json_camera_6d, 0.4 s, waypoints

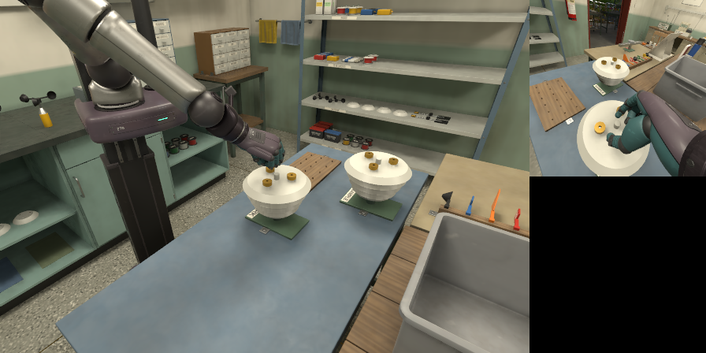R 12 -40 802, 12 56 82, 99 2 -16, 20, tips 15 22 124, 15 71 126, 7 43 74, -10 40 66, -21 38 59. Base. Camera 577, -3 -86 -51
{"arm": {"position": [0.012, -0.040, 0.802], "rotation": [0.111, -0.831, 0.546, 0.986, 0.025, -0.162], "gripper": 0.020, "thumb": [0.015, 0.022, 0.124], "index": [0.015, 0.071, 0.126], "middle": [0.007, 0.043, 0.074], "ring": [-0.010, 0.040, 0.066], "little": [-0.021, 0.038, 0.059]}, "base": [0.000, 0.000, 0.000]}

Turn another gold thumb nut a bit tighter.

{"arm": {"position": [0.015, -0.045, 0.813], "rotation": [-0.416, -0.772, 0.481, 0.900, -0.274, 0.339], "gripper": 0.020, "thumb": [0.015, 0.022, 0.124], "index": [0.016, 0.071, 0.126], "middle": [0.007, 0.043, 0.074], "ring": [-0.010, 0.040, 0.066], "little": [-0.021, 0.038, 0.059]}, "base": [0.000, 0.000, 0.000]}
